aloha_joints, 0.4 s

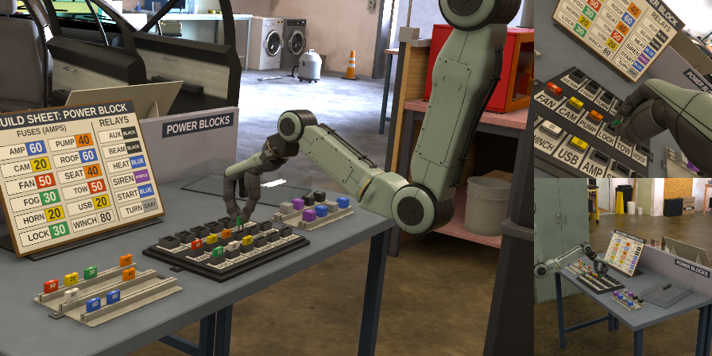R joints 4 2 111 3 -77 -5, 584 -1 75, 0 0 -100, 100 3 0, 2, tips 19 45 148, 30 65 150, 7 67 149, -13 51 68. Torso joints 780. Base. Camera -454 1342 613, 57 -78 -25, -80 -60 8
[0.063, 0.043, 1.944, 0.058, -1.346, -0.083, 0.02, 0.019, 0.045, 0.148, 0.030, 0.065, 0.150, 0.007, 0.067, 0.149, -0.013, 0.051, 0.068, 0.780, 0.000, 0.000, 0.000]

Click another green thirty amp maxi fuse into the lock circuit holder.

[0.049, 0.022, 1.905, 0.025, -1.277, -0.041, 0.00, 0.023, 0.075, 0.135, 0.027, 0.048, 0.143, 0.007, 0.053, 0.142, -0.013, 0.051, 0.068, 0.780, 0.000, 0.000, 0.000]
